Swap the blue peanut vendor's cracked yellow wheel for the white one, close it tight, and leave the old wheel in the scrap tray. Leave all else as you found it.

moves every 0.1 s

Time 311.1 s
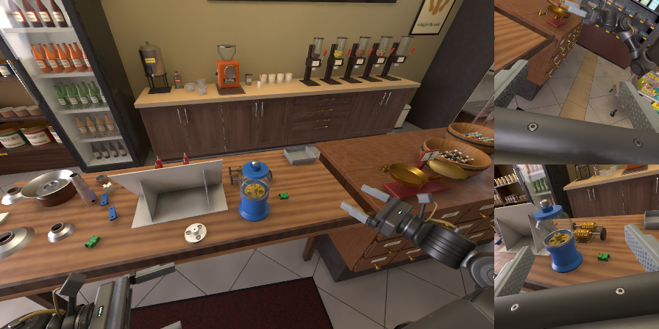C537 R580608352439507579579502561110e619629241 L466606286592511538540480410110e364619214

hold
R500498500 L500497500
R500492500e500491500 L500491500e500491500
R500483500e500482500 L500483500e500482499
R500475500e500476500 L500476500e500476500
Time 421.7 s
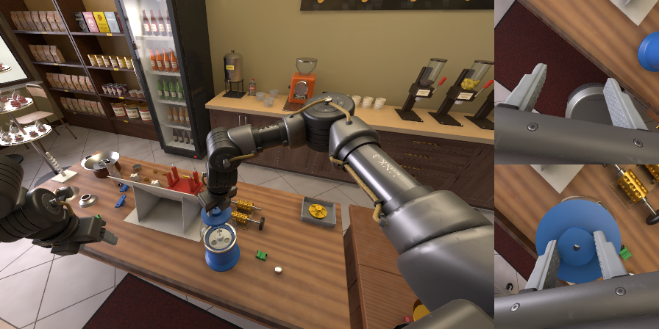C537 R472633357481595523576500564041e542546346 L400622321495595531599500515070e358540263

hold
hold
hold
R500501500
R500503500
R500505500
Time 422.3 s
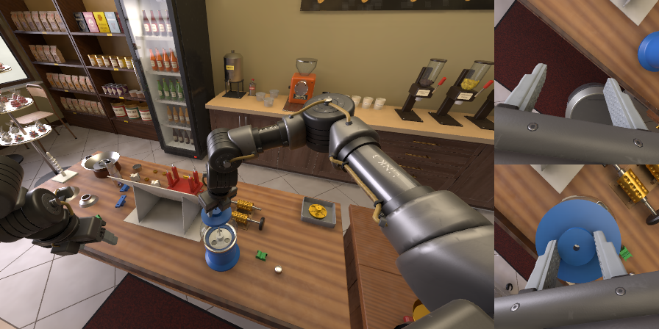C537 R472633357481595523576500564041e542546346 L400622321495595531599500515070e358540263

R500505500
R500505500
R500504500
R501504500
R501504499
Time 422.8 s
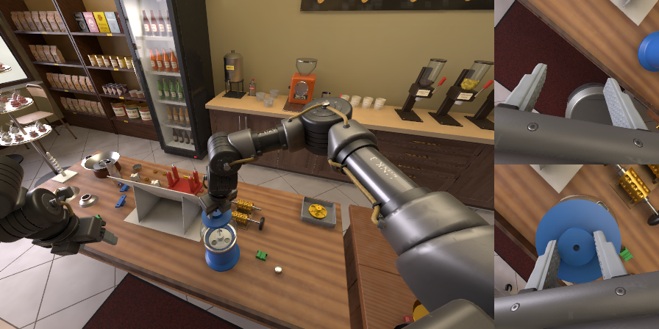C537 R472636357481595523576500564041e542548346 L400622321495595531599500515070e358540263

R500505499
R500505499
R500505500
R500505500
R500505500
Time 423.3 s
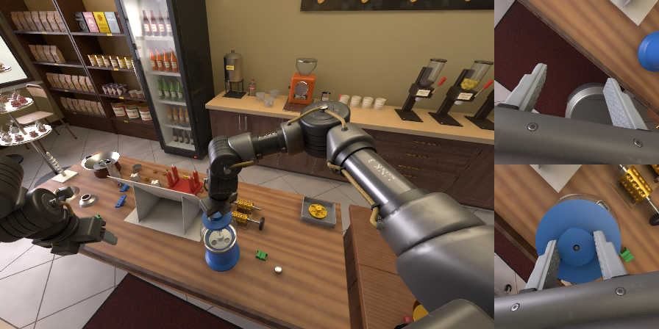C537 R472638357481595523576500564041e542550346 L400622321495595531599500515070e358540263

R500505500
R501504500
R501505500
R500505500
R500505499
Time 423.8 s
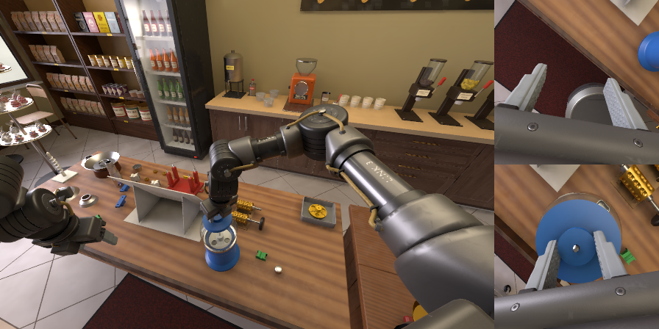C537 R472642357481595523576500564041e542552346 L400622321495595531599500515070e358540263

R500503499
hold
R500501500
hold
hold
R500501500500500500519
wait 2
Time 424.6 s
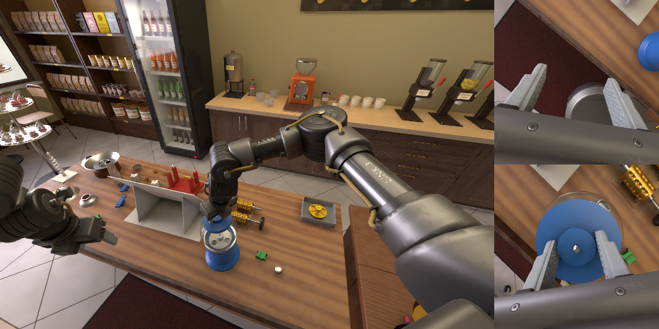C537 R472642357481595523576500564053e542553347 L400622321495595531599500515070e358540263

hold
hold
hold
R500492500
R500478500
R503465499499500500494
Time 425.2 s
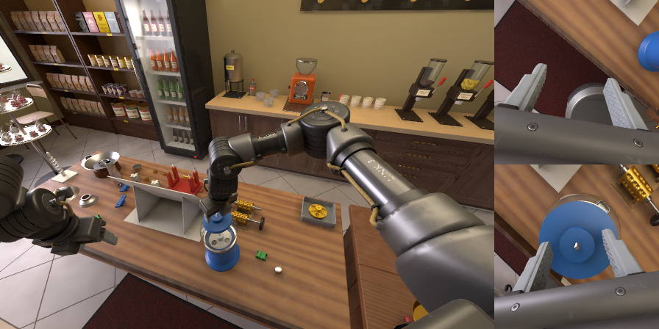C537 R472637357481595523576500564060e542551346 L400622321495595531599500515070e358540263

R509461497499499499500e508468498
R521474494498499497500e517477500
R535495490497499497500e525492502
R545515487496499497500
R552524486496498496500
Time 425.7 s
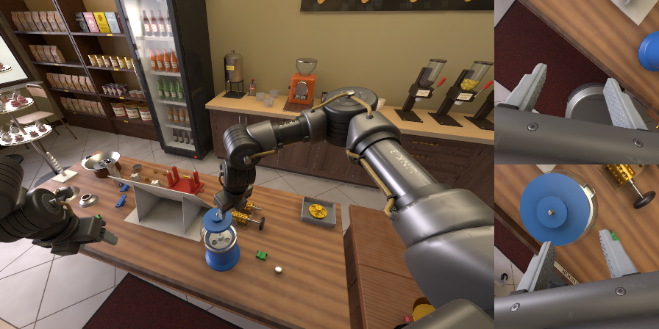C537 R485631354484597519575500566054e553543347 L400622321495595531599500515070e358540264

R553528486496498496500
R552530485495499496500
R549533485495499496500
R547537485496498496500
R543541487496498496500
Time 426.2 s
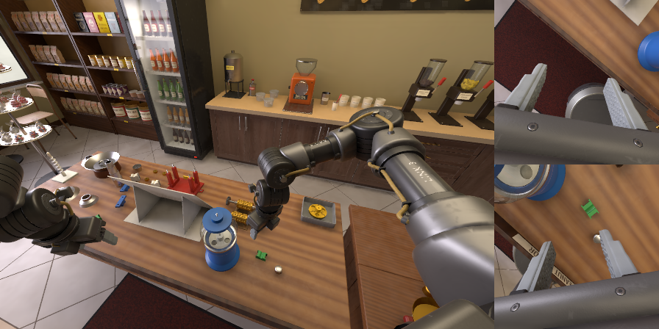C537 R512649346490599511573500568054e572554347 L400622321495595531599500515070e358540263

R538544489496499497500e525526496
R534549490496499496500
R529553491496498496500
R522555493496498496500
R516556495496499497500
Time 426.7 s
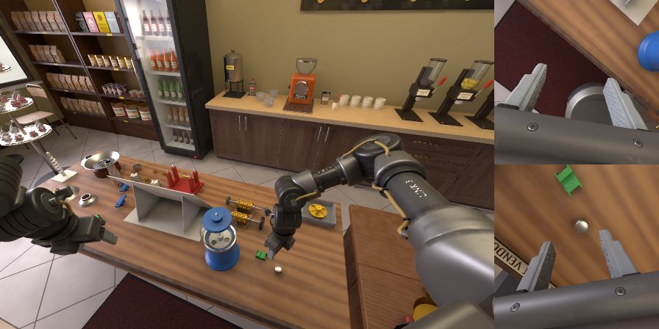C537 R527674341497600503571500570054e580569345 L400621321495595531599500515070e358539263

R510553496497499497500
R506545498497499497500
R503531498498499498500
R501515499
hold
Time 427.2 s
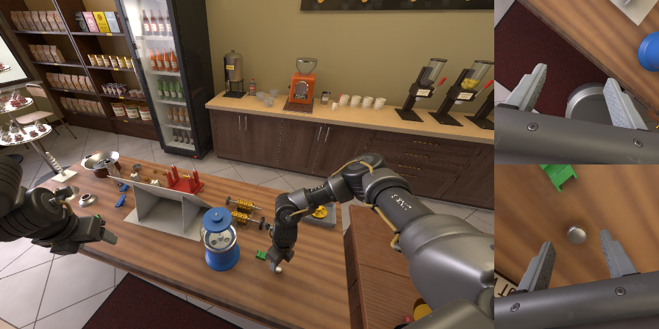C537 R529691340500600499570500571054e577582343 L400621321495595531599500515070e358539263

hold
hold
R502509498500500500492e497503499
R503519496
R503523495
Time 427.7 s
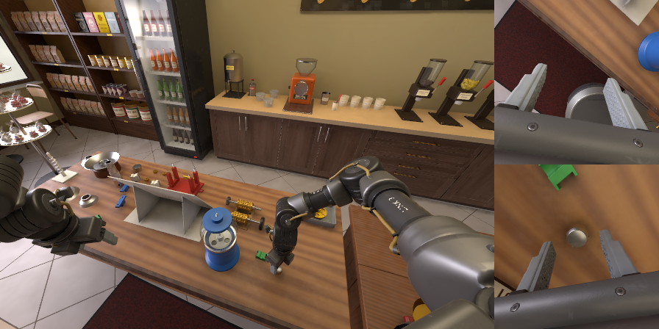C537 R530696339500600499570500571048e576585342 L400622321495595531599500515070e358540263

R502520497
R501517499
R501515500
R500510499
hold
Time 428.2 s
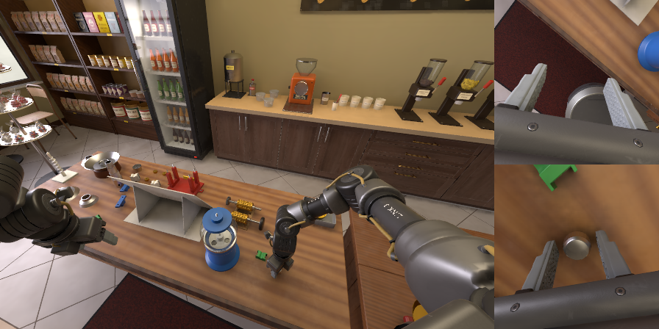C537 R530703339500600499570500571046e574590341 L400622321495595531599500515070e358540263

R500500500
R500499500500500500466
hold
hold
R500500500
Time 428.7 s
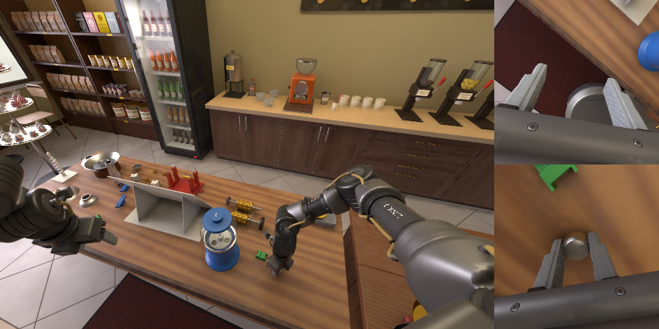C537 R530703339500600499570500571029e574590341 L400622321495595531599500515070e358540263

hold
hold
R500488500500499500500
R500474500500496500500
R498460501500492500500
R496452501500487500500
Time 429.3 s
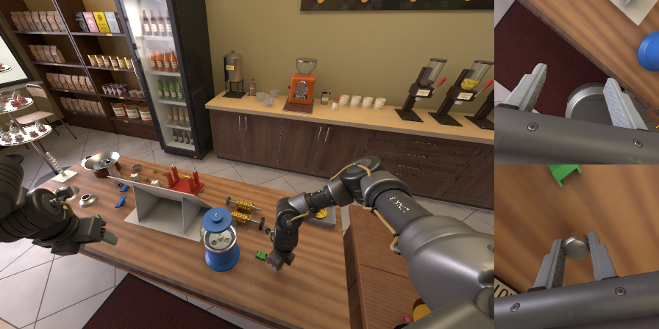C537 R530692339500600500565500576029e576584342 L400622321495595531599500515070e358540263

R492447502500485500500
R488445503500484500500e495457510
R484447505500484499500
R479448507500483499500
R475452508499484499500
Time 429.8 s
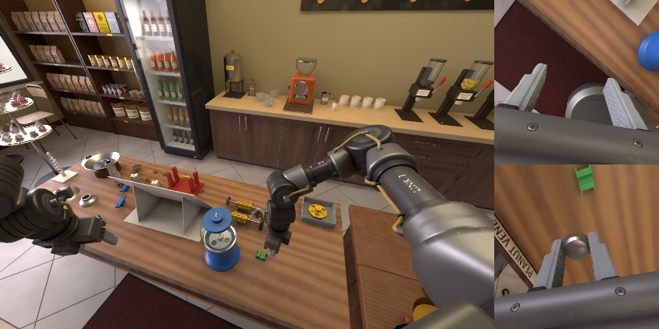C537 R522666341500600500541500591029e574565347 L400622321495595531599500515070e358540263

R471453509499484500500
R467457510500484500500
R463459511500484500500
R460463512500484500500
R457464513500484500500
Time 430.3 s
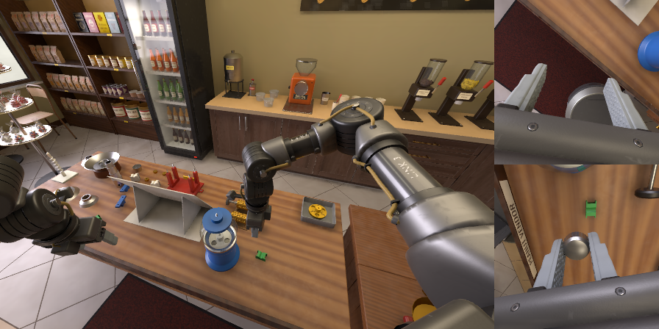C537 R506647346500600500517500599029e560549348 L400622321495595531599500515070e358540263

R457468513500484500500
R455469514500484500500
R455470514500484500500e459476491
R456470513500484500500
R459476512501485500500
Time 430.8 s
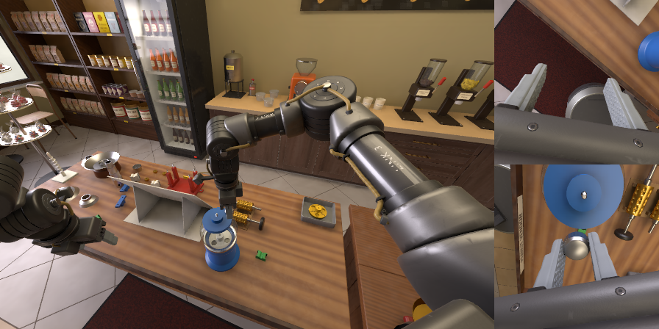C537 R482629354501600500486501599029e540538344 L400622321495595531599500515070e358540263

R463484511501487501500
R474502509500489501500
R486516505500491500500
R495516502
hold
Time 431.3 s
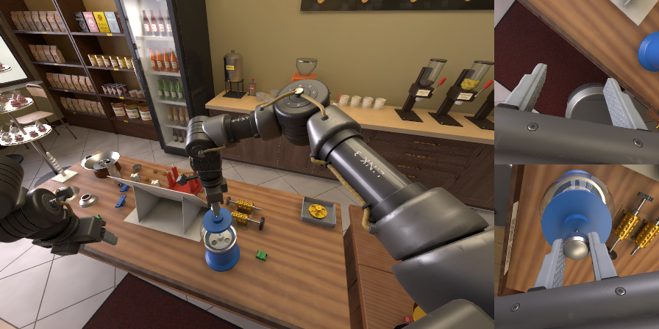C537 R473632357500600500471500596029e527539341 L400622321495595531599500515070e358540263

hold
hold
hold
hold
hold
R501503500
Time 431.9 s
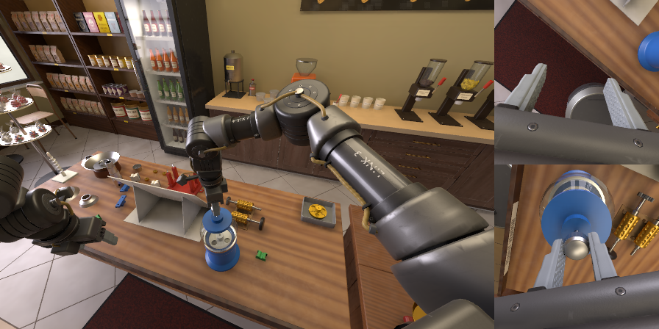C537 R473632357500600500471500596029e527539341 L400622321495595531599500515070e358540263

R501505500
R501506500
R500505500
R500505500
R500506500
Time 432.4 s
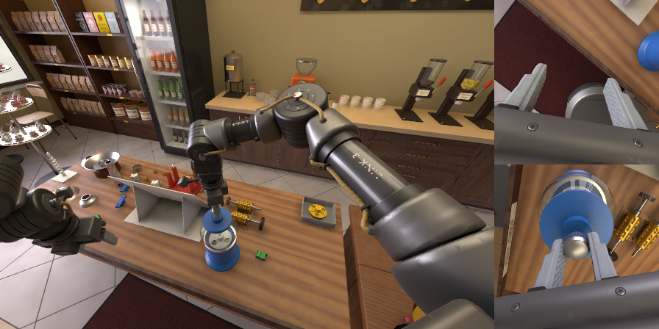C537 R473634357500600500471500596029e527541341 L400622321495595531599500515070e358540263

R500506500
R500506500
R500505500
R500505500
hold
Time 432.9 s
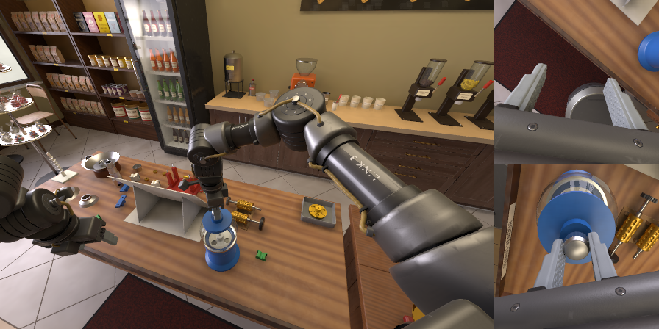C537 R473637357500600500471500596029e527543341 L400622321495595531599500515070e358540263

hold
R500502500500522500500
R500502500500546500500
R500502500500559500500e504512503
R500502500500561500500e501505501
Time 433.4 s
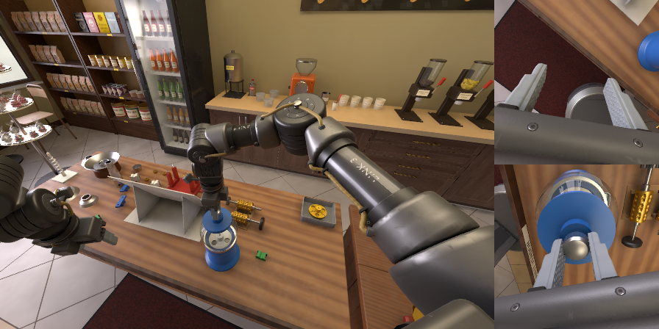C537 R473637357500600500521500598029e528546342 L400622321495595531599500515070e358540263

R500502500500560500500
R500502500500560500500e502503501
R500502500500560500500e500501500
R500502500500561500500e500500500
R500502500500561500500e500500500
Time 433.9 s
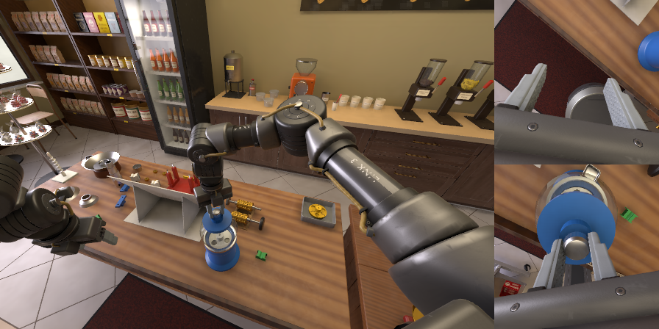C537 R473637357500600500595500532029e528546343 L400622321495595531599500515070e358540263

R500502500500560500500e500500500
R500502500500560500500e500500500
R500502500500560500500e500500500
R500502500500561500500e499503500
R500502500500561500500e500501500
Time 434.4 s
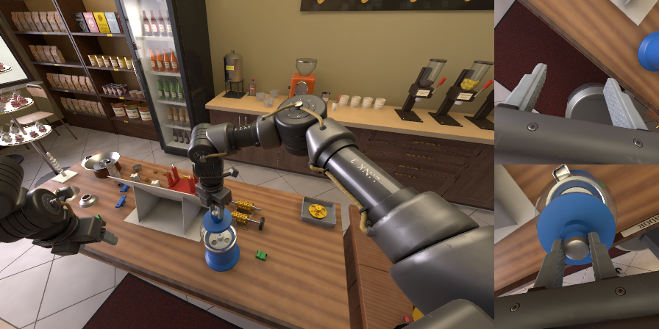C537 R473637357500600500576500435029e528546343 L400622321495595531599500515070e358540263

R500502500500560500500e499503500
R500502500500560500500e500500500
R500502500500561500500e500500500
R500502500500561500500e499503500
R500502500500561500500e499503500
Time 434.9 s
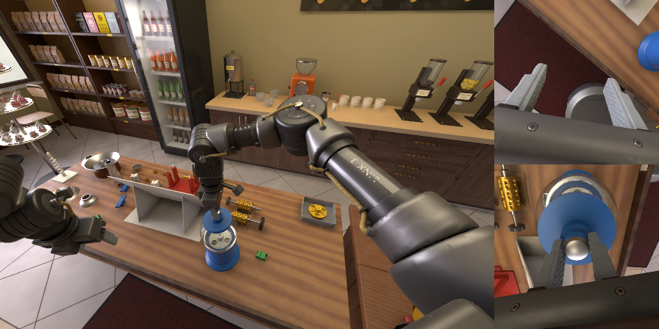C537 R473637357500600500483500401029e528546343 L400622321495595531599500515070e358540263

R500502500500561500500e499503500
R500502500500561500500e500501500
R500502500500557500510e499504500
R500502500500537500508
R500502500500517500500
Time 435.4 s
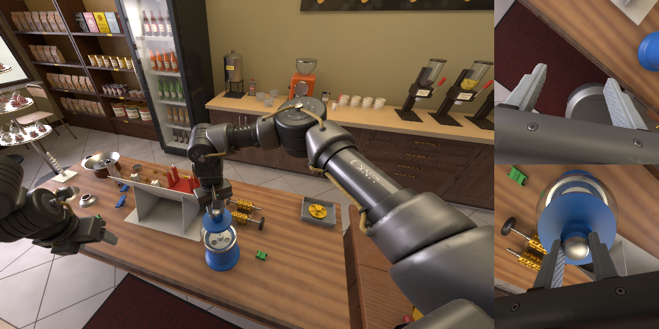C537 R473637357500600500411500455037e528548343 L400622321495595531599500515070e358540263

hold
hold
hold
hold
hold
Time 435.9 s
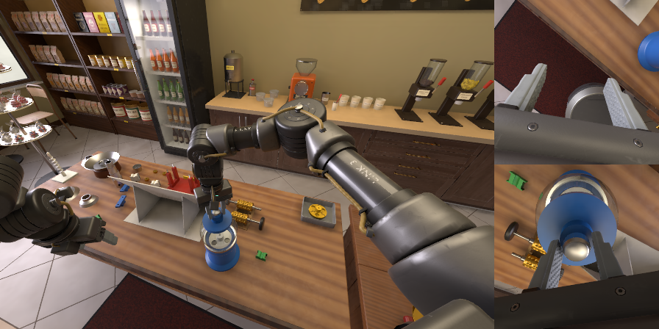C537 R473638357500600500409500458037e528548343 L400622321495595531599500515070e358540263

hold
R500500501500478500500
R500500500500456500500e498489498
R500499500500444500500
R500499499500443500500
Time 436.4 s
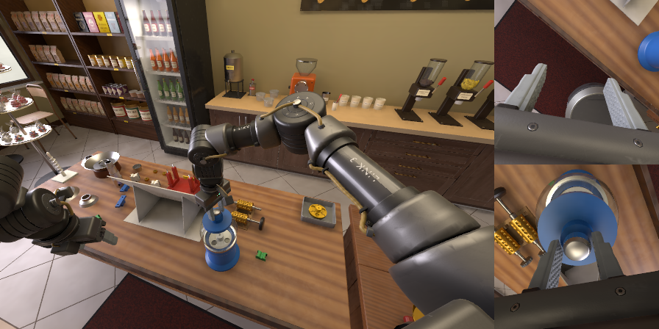C537 R473638357500600500448500415037e527545342 L400622321495595531599500515070e358540263

R500499500500443500500e495485496
R500500500500443500500
R500500500500443500500
R500500500500443500500e493485494 L500500500
R501500500500442500500e495490496
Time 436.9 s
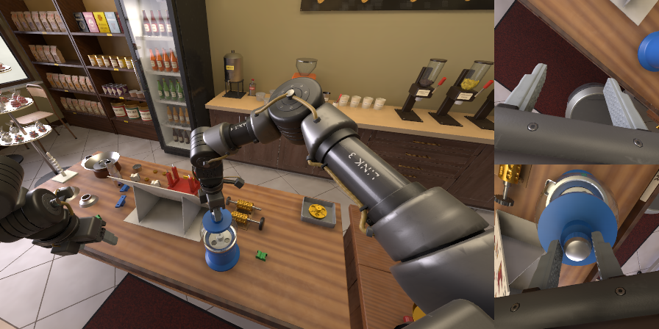C537 R473638357500600500543500410037e525538340 L400622321495595531599500515070e358540263

R501499500500443500500e498495498
R500500499500443500500e500500500
R500500500500442500500e499501500
R500500500500443500500e500500500
R500499500500442500500e500500500
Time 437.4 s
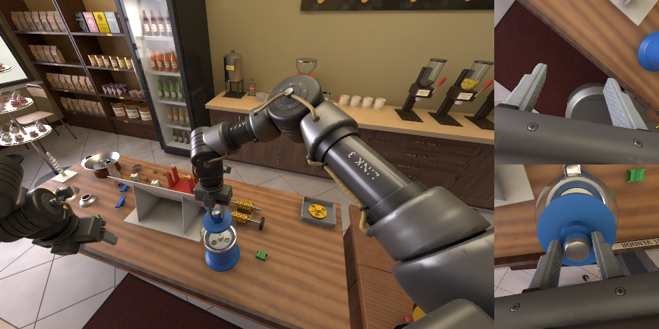C537 R473638357500600500599500487037e524536339 L400622321495595531599500515070e358540263

R500499499500443500500e501502501
R500499500500443500500
R500500500500443500500e500500500
R501500500500442500500e500500500
R501500500500442500500e501502501
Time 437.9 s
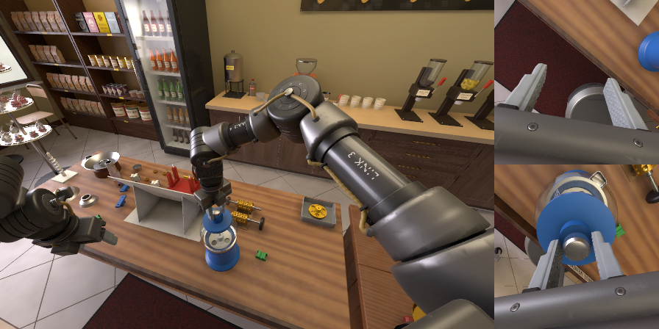C537 R473638357500600500565500576037e524537339 L400622321495595531599500515070e358540263

R500500500500443500500e500500500
R500500500500443500500e500500500
R500500500500442500500e501500500
R500500500500443500500e501500500
R500500499500443500500e500500500
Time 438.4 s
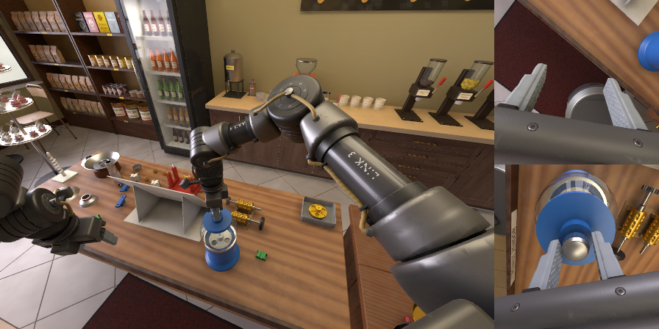C537 R473638357500600500472500596037e524537339 L400621321495595531599500515070e358540263

R500499500500442500500
R500499500500442500500e500499500
R500499500500442500500
R500500500499447500475
R501500500500464500500
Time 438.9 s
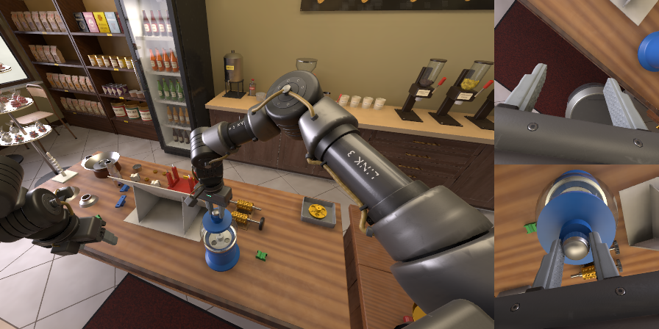C537 R473638357500600500405500532029e523535338 L400622321495595531599500515070e358540263

R500500500500488500500
R500500500500519500500
R500500500500543500500
R500500500500555500500
R500500500500557500500
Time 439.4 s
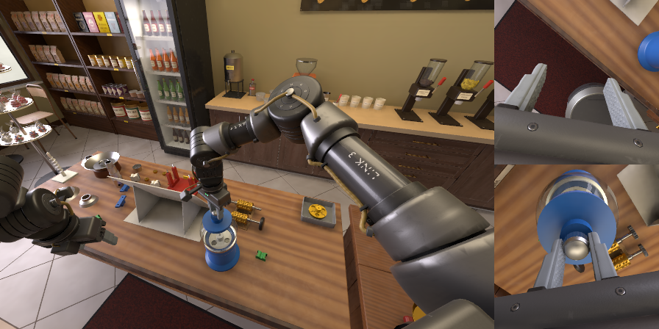C537 R473637357500600500427500568029e524537339 L400622321495595531599500515070e358540263

R500500500500557500500
R500500500500558500500
R499500500500558500500
R499500500500557500500
R499500500500558500500
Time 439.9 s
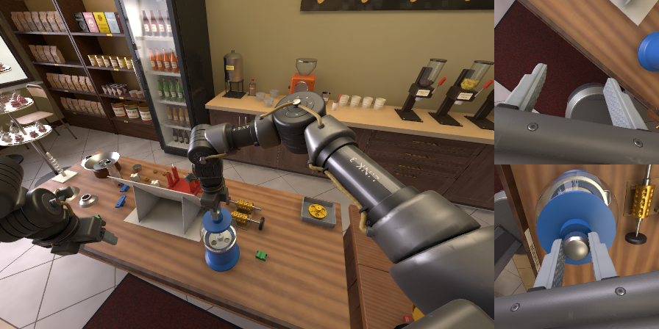C537 R473638357500600500527500596029e527544342 L400622321495595531599500515070e358540263

R499500500500557500500e503508502
R500500501500557500500e502503501
R500500501500556500500e501497500
R500500501500558500500
R500500501500558500500e500500500
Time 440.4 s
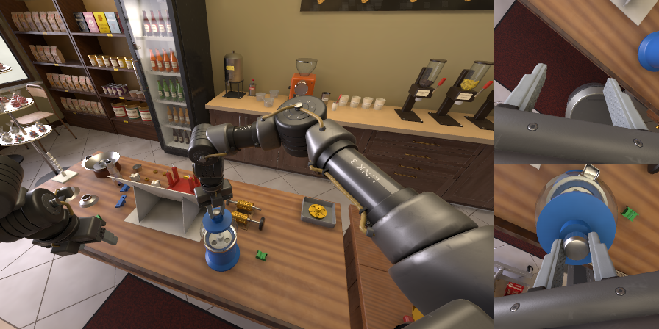C537 R473638357500600500595500530029e528547343 L400622321495595531599500515070e358540264

R500500501500558500500e500500500
R500500501500557500500e498497499
R500500501500558500500e498498499
R500500501500557500500
R500500501500558500500e500500500
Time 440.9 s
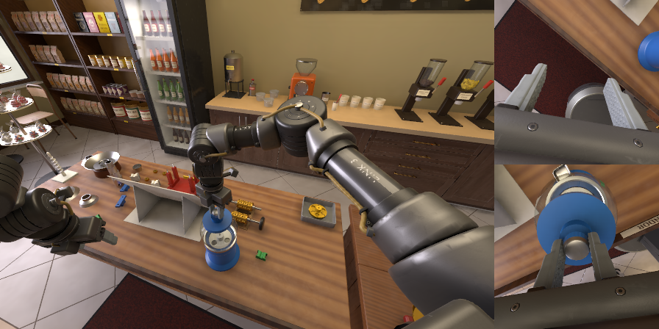C537 R473637357500600500577500437029e528547343 L400621321495595531599500515070e358540263

R500500501500558500500e500499500
R500501501500558500500e498497499
R500501501500558500500e500500500
R500501501500557500500e500500500
R500501501500557500500e499503500
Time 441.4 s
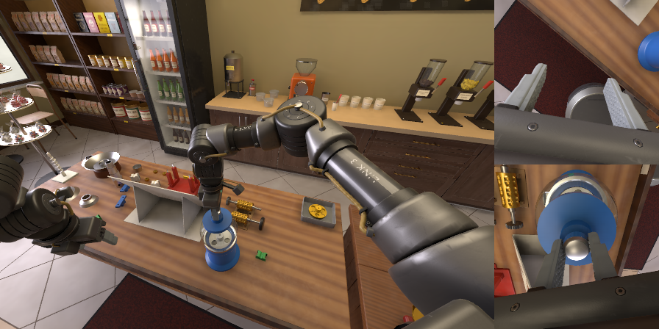C537 R473638357500600500488500401029e528547343 L400622321495595531599500515070e358540264

R500501500500557500500e500500500
R500501500500557500500e500500500
R500501500500557500500e500500500
R500501500500554500510
R500501500500535500508
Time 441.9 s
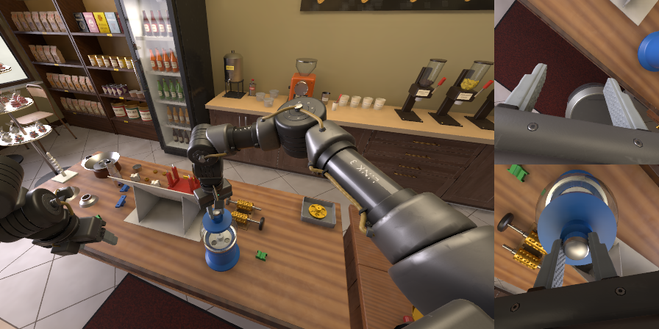C537 R473638357500600500412500452031e528547343 L400622321495595531599500515070e358540263

R500501500500516500500
hold
hold
hold
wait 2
R500499500500478500500
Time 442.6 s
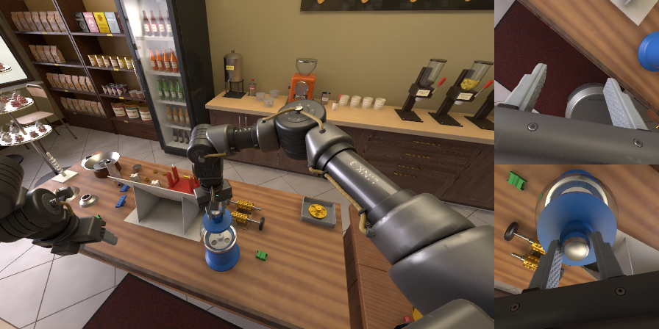C537 R473638357500600500409500458037e528549343 L400622321495595531599500515070e358540263

R500499500500456500500e498488498
R500499500500443500500
R500500499500443500500
R500500500500443500500e495486496
R501500500500442500500
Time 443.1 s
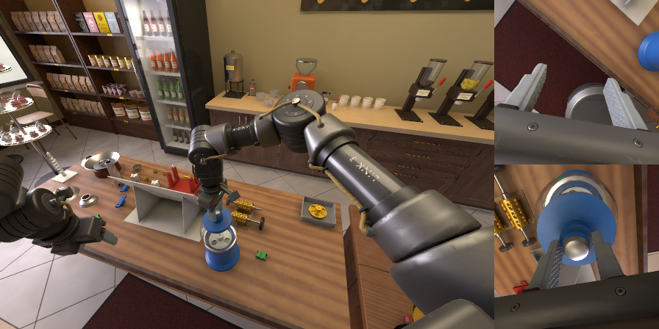C537 R473638357500600500475500403037e527543341 L400622321495595531599500515070e358540263

R501499500500443500500
R500499500500443500500
R500500500500442500500
R500500500500442500500
R500499500500443500500e499497499
